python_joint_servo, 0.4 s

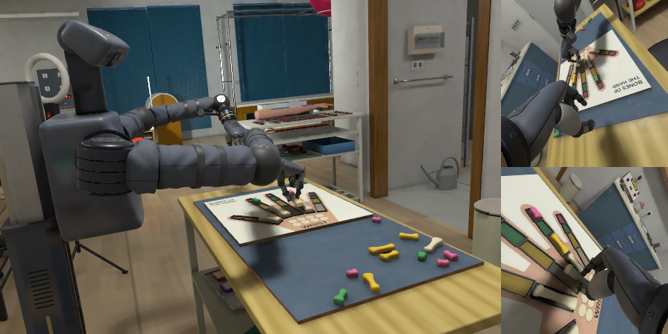R joints 81 -2 -85 74 41 -90 68, 598 83 72, 1 -20 -98, 100 5 0, 4, tips 15 34 124, 16 60 125, 7 45 63, -10 42 56, -22 41 51. L joints 97 70 -92 76 126 -83 -70, 520 411 162, 0 0 -100, -24 97 0, 20, tips 15 -23 125, 15 -71 126, 7 -44 74, -10 -41 66, -21 -39 60. Torso joints 550. Base. Camera 86 -1029 463, 31 92 -23, 94 -34 -8
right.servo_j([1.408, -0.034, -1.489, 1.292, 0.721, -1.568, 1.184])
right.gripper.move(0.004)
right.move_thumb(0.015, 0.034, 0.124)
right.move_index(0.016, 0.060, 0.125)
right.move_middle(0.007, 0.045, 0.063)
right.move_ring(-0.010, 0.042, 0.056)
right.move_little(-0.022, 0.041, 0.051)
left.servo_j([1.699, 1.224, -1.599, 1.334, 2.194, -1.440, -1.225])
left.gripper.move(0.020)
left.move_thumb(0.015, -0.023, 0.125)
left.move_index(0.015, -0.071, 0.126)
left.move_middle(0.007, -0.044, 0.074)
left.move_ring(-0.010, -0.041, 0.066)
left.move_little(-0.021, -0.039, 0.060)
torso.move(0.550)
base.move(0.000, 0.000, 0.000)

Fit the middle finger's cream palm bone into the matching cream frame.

right.servo_j([1.413, -0.093, -1.522, 1.218, 0.734, -1.564, 1.235])
right.gripper.move(0.000)
right.move_thumb(0.016, 0.043, 0.121)
right.move_index(0.017, 0.051, 0.122)
right.move_ring(-0.010, 0.042, 0.057)
right.move_little(-0.021, 0.041, 0.051)
left.servo_j([1.700, 1.224, -1.599, 1.333, 2.195, -1.441, -1.225])
left.move_thumb(0.015, -0.022, 0.125)
left.move_index(0.014, -0.072, 0.126)
left.move_middle(0.007, -0.043, 0.073)
left.move_ring(-0.010, -0.040, 0.065)
